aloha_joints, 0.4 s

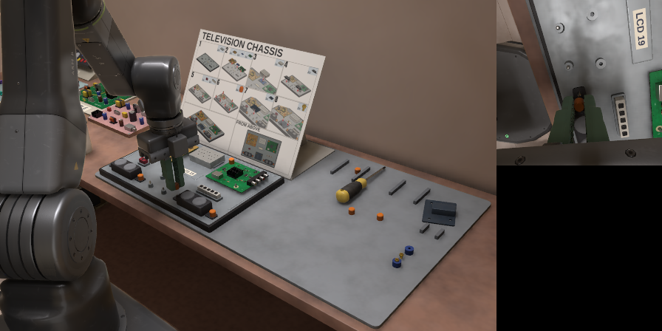R joints -35 36 107 0 37 -47, 416 173 766, 0 0 -100, 99 -14 0, 11. Torso joints 351. Base. Camera -167 -620 1355, 61 61 -50, 68 -73 -7
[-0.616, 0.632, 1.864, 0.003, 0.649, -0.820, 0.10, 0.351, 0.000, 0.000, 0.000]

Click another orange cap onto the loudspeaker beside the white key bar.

[-0.616, 0.670, 1.868, 0.004, 0.607, -0.820, 0.00, 0.351, 0.000, 0.000, 0.000]
